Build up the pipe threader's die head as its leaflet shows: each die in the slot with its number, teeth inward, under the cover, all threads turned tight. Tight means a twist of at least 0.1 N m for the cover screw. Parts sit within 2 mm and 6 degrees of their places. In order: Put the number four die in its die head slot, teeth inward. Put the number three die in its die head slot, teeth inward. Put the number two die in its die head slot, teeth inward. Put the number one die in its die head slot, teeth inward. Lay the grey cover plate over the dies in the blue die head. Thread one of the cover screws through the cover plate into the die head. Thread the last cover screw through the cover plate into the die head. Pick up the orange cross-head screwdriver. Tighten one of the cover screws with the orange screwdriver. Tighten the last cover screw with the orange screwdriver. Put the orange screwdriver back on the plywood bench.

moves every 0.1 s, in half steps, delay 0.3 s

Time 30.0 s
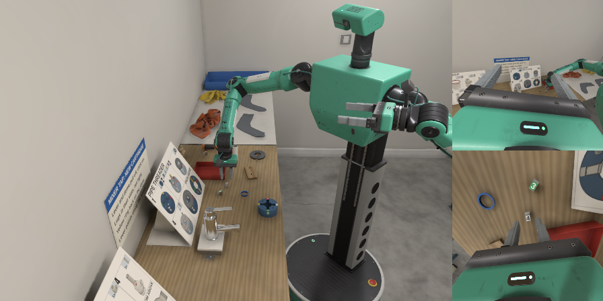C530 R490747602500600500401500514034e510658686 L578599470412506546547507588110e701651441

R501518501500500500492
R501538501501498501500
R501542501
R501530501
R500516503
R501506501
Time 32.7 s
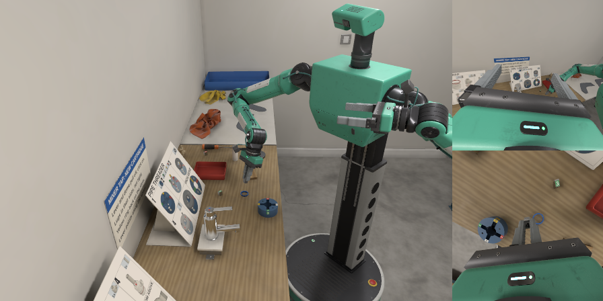C530 R516732575476596483450503586011e511674676 L577599470412507546547507588110e701651441

R577522442524542470500e530570380
R550536466517528483500e530546428
R526538487507516493500
R510526499
R503514503
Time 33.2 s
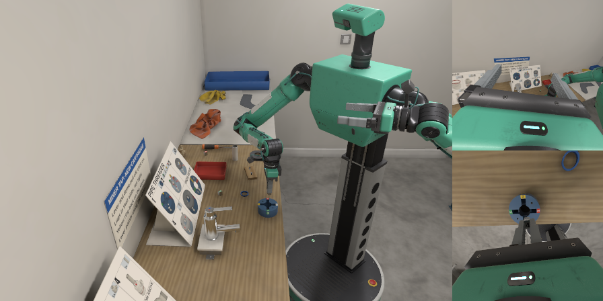C530 R540735555497600497502503600011e518699645 L578599470412506546547507588110e701651441

R500508503
R499504501
hold
hold
hold
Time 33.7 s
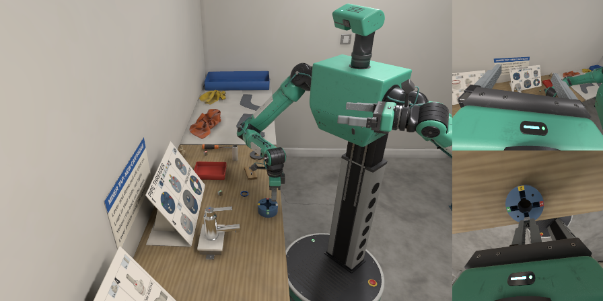C530 R543741553500600500509500600011e521702641 L578599470412506546547508588110e701651441

R501498504500502500500
hold
R500502503
R499506501
R499510501
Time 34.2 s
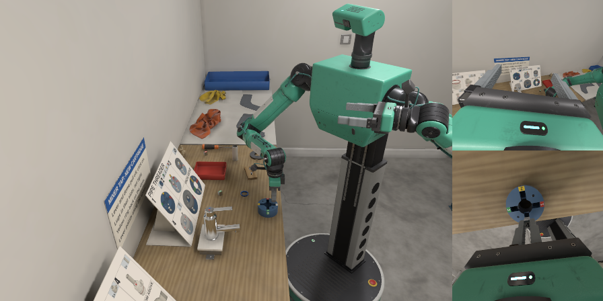C530 R543742553500600500509500600011e521702641 L578599470412506546547507588110e701651441

R501510501
R501510501
R499508501
R499510501499502501500
R500510503
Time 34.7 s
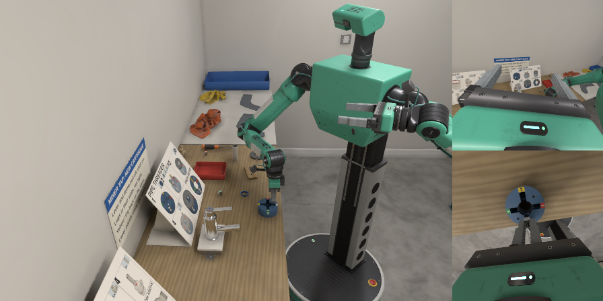C530 R543744552500600501510499600011e522703642 L578599470412506546547507588110e701651441

R500510503
R501508501
R503508503
R504506502
R503506503
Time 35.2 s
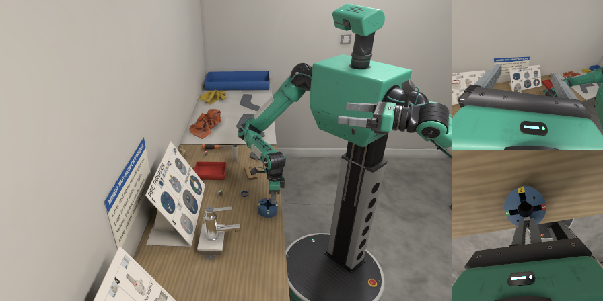C530 R543747552500600500510500599011e523703642 L578599470412506546547507588110e701651441

R503506503
R500506503
R500508503
R500506503
R500504503
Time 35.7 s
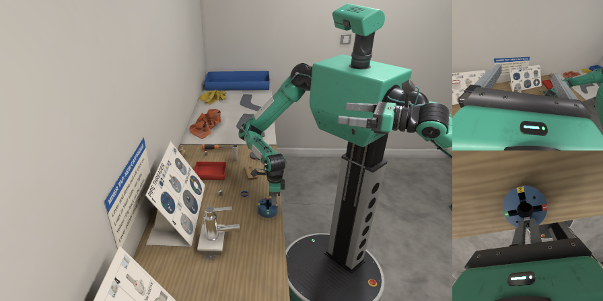C530 R544749552500600500510500599011e524704643 L578599470412506546547507588110e701651441

hold
hold
R500500503500500500513
hold
hold
R498480504500490500500
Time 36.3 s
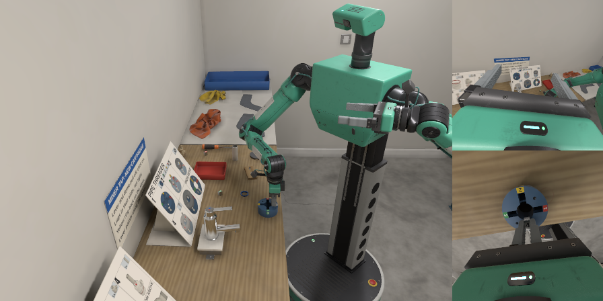C530 R544750552500600500510500599011e524704643 L578599470412506546547507588110e701651441

R494454505499476501500
R475444511491452508500
R458450519486428515503e444438539
R446468526485416522500e444428555
R442482528486412526500e455430561
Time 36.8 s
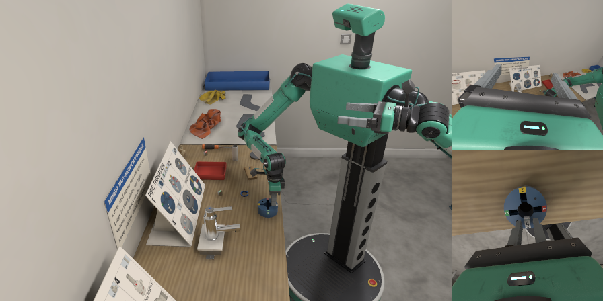C530 R543746553499600500502500600024e522702642 L578599470412506546547507588110e701651441

R443490526491412529500e465434557
R445494525498412531504e470436548
R449498524505412530500e474440537
R450498525514412528500e474444528
R452498527518412527500e476446521
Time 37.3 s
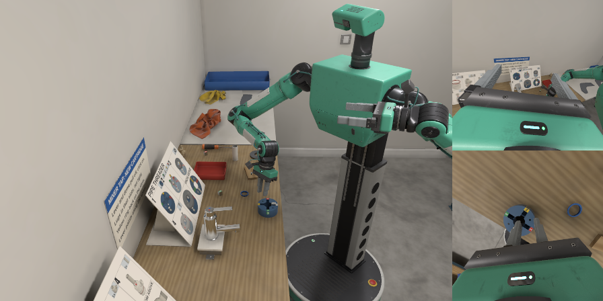C530 R529738558485597483433503574027e510685656 L578599470412506546547507588110e701651441

R453498528521412524504e478446520
R453500528523412523500
R453498528524412521500
R454498527524412521500
R454498527524414521500
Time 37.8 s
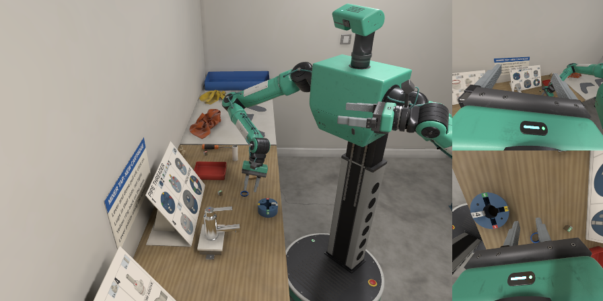C530 R516738565477595480403477502035e503670664 L578599470412506546547507588110e701651441

R454500527527414519500
R453500528527412516500
R454498530528412510500e490456509
R454500533530412503500e487454501
R453500531530412495500e489464496
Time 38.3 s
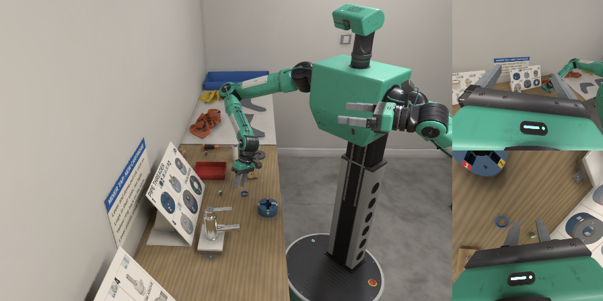C530 R503738572475595483438471427035e500658668 L578599470412506546547507588110e701651441

R454502533529412488500e490472495
R453506534525412483500e491476492
R453512534521416481500
R462522526514430485500
R476534518506448492500
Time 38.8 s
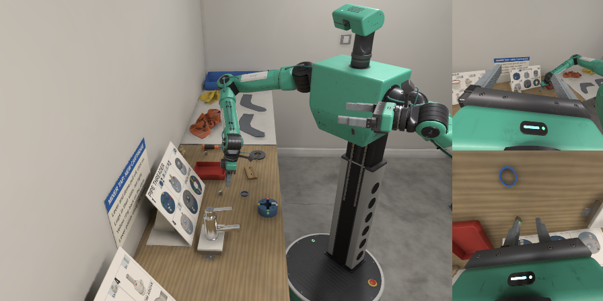C530 R490739580487599492513494401035e497648670 L578599470412506546547507588110e701651441

R488534511502470496500
R498524504
R501512501
R501504501
R501500501
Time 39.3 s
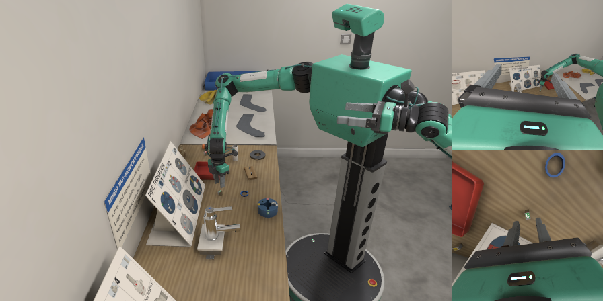C530 R481745586500600500563500422035e496647667 L577599470412506546547507588110e701651441

hold
hold
R503520503500498500491
R503538503
R503540503
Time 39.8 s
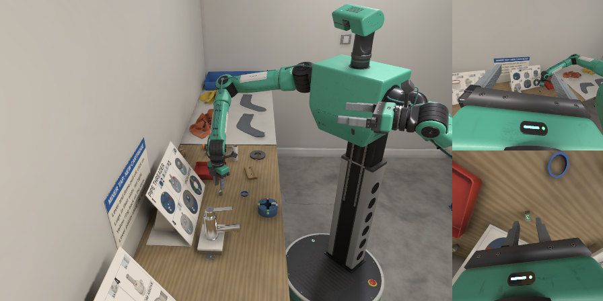C530 R481747586500600500563500423035e496648666 L578599470412506546547507588110e701651441

R501530501
R501518501
hold
hold
hold
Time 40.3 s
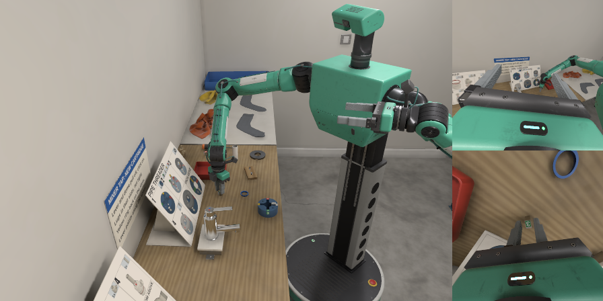C530 R482756586501600500564500423026e496652664 L577599470412506546547507588110e701651441

R501498501499500501474
hold
hold
hold
R500482500500506500500
R500452500500516503500
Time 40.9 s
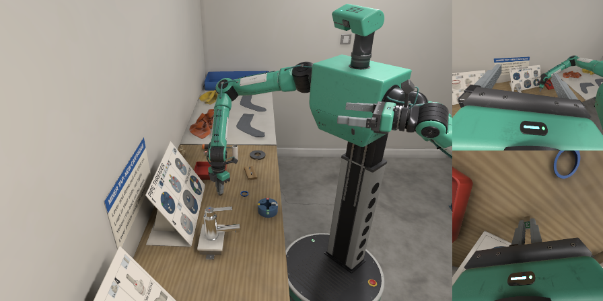C530 R482756586500600500564500423011e496652664 L578599470412506546547507588110e701651441

R507426493492534512500
R519412483483556526500e509470537
R533418468474572531500
R551444455467578524500
R566470447467582511500
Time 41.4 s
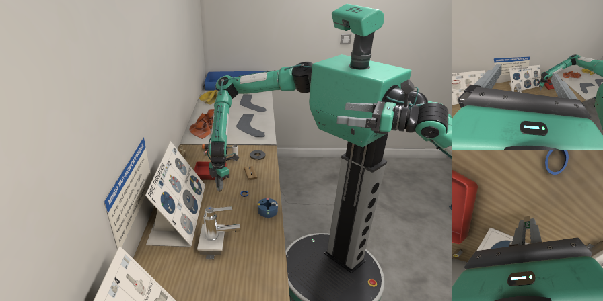C530 R482748585496600498554500416011e497649668 L577599470412506546547507588110e701651441

R574488445469584495500
R576498447470586484500
R577500448470586478500
R577498448472586477500e500552455
R578498447473586476500e503556449
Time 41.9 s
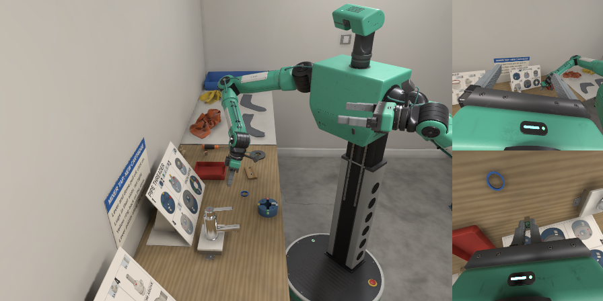C530 R496735573473595484487480403011e498652669 L578599470412506546547507588110e701651441

R580500448483584472500e504560438
R582500451496584466500e506562422
R584504453509580462500e510562409
R586508453519576464500e515562396
R573518462521562473500
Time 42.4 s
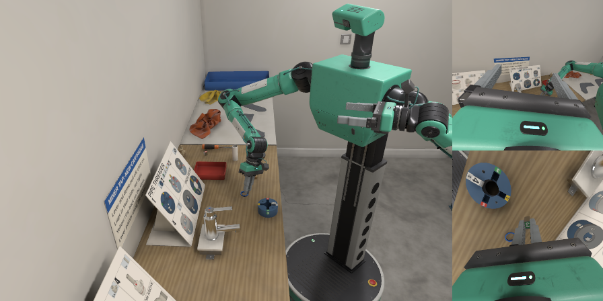C530 R516735559479596480419472449011e499667657 L578599470412506546547508588110e701651441

R550534475514544485500
R526538487506526495500
R510528499501512499500
R501512501
R500506503
